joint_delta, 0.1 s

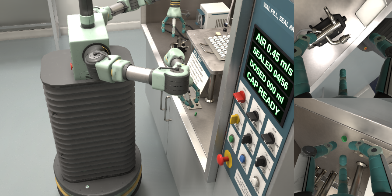R joints 101 45 -108 128 -152 117 150, 466 -277 69, 32 -36 -88, 33 91 -25, 30, tips 0 -24 147, 20 11 146, -20 12 146. L joints 83 47 -62 82 -137 137 -121, 533 295 146, -7 -23 -97, -28 -93 24, 121, tips 0 68 147, 59 -34 147, -59 -34 147. Torso joints 254. Base. Camera -28 -1459 1093, 18 76 -62, 98 -22 1

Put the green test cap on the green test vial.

R494425395533377544613503t500499500i502501500m498500501 L499500501500500499500500t500500499i500501500m500500500 B500500500
